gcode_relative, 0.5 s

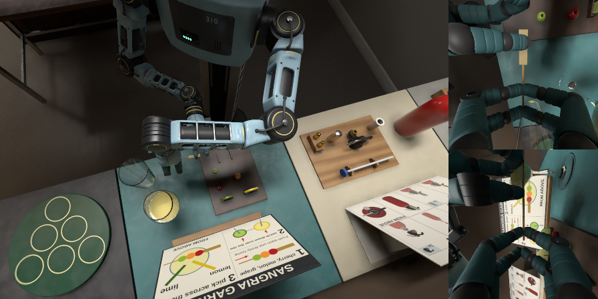R 432 115 122, 85 52 0, 0 0 -100, 0, tips 19 -5 129, 19 7 130, -19 1 128, -19 -8 129. L 484 38 112, -1 0 -100, 87 50 0, 0, tips 19 5 109, 19 -5 109, -19 -5 109, -19 5 109. Camera 620 229 795, -32 -7 -95, -34 94 5

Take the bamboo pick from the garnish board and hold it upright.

T2 G91 G1 X0.0 Y0.0 Z0.0 A0.0 B0.0 C0.0 S110.5
T2 M100 (thumb) 0.0 56.6 16.4
T2 M100 (index) 0.0 -56.8 19.4
T2 M100 (middle) 0.0 -62.1 18.5
T2 M100 (ring) 0.0 62.8 18.5
